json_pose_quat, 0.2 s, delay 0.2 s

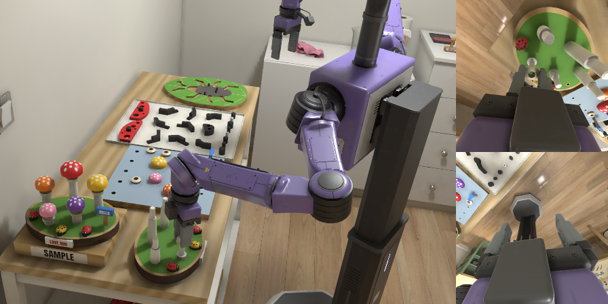R 397 -150 358, 0 0 -100, 0 -100 0, 94. L 202 561 97, 0 0 -100, 91 -42 0, 30. Camera -463 1342 983, 49 -70 -52, -79 -61 8
{"right": {"position": [0.397, -0.150, 0.358], "rotation": [0.000, 1.000, 0.000, 0.000], "gripper": 0.094}, "left": {"position": [0.202, 0.561, 0.097], "rotation": [0.000, 0.843, 0.538, 0.002], "gripper": 0.030}}

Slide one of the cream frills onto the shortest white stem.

{"left": {"position": [0.203, 0.562, 0.067], "gripper": 0.020}}
